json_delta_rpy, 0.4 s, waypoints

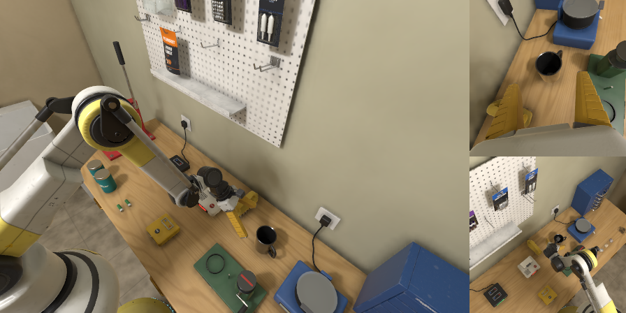R 291 -579 150, -22 -59 -77, -94 33 1, 111. Camera -146 -476 921, 72 -5 -69, -3 -100 4

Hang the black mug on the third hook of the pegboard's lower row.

{"arm": {"position": {"x": -34.2, "y": -81.0, "z": -122.6}, "rotation": {"roll": 1.5, "pitch": -1.4, "yaw": -0.3}}}
